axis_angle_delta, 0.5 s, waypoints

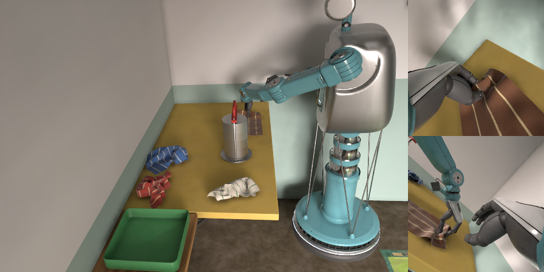R 406 -204 141, 66 12 -74, 73 14 67, 37, tips 15 21 124, 21 73 125, 4 73 125. L 528 -144 14, 7 -4 -100, -22 97 -5, 3, tips 16 -40 122, 21 -58 125, 4 -58 125. Base. Camera 156 1593 865, 31 -82 -48, -95 -31 -8

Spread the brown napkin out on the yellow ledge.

right position: 0.0 0.0 0.0; gripper: 3.8; thumb: -0.1 0.0 0.0; index: 0.0 0.0 0.0; middle: 0.0 0.0 0.0
left position: -0.2 0.6 -0.3; rotation: 0.16 0.97 -0.18 0.2; gripper: 0.0; thumb: 0.1 -1.0 -0.4; index: -0.1 1.0 -0.4; middle: 0.1 0.5 -0.2
